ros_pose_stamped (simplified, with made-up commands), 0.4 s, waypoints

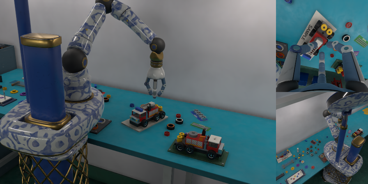R 303 -309 145, 3 1 -100, -28 -96 -2, 30, tips 0 -23 147, 20 12 147, -20 11 147. Base. Camera -1096 -694 757, 87 30 -39, 33 -94 2
pose: {position: {x: 0.3031, y: -0.3086, z: 0.1451}, orientation: {x: -0.990, y: 0.142, z: -0.012, w: 0.006}}
gripper: {position: 0.0300}
thumb: {thumb_x: 0.0000, thumb_y: -0.0229, thumb_z: 0.1467}
index: {index_x: 0.0197, index_y: 0.0116, index_z: 0.1467}
middle: {middle_x: -0.0203, middle_y: 0.0112, middle_z: 0.1469}
base: {forward: 0.0000, left: 0.0000, turn_left: 0.000}

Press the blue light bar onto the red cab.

pose: {position: {x: 0.3449, y: -0.2440, z: 0.1449}, orientation: {x: -0.989, y: -0.146, z: -0.014, w: 0.010}}
gripper: {position: 0.0298}
index: {index_x: 0.0197, index_y: 0.0115, index_z: 0.1468}
middle: {middle_x: -0.0202, middle_y: 0.0111, middle_z: 0.1469}
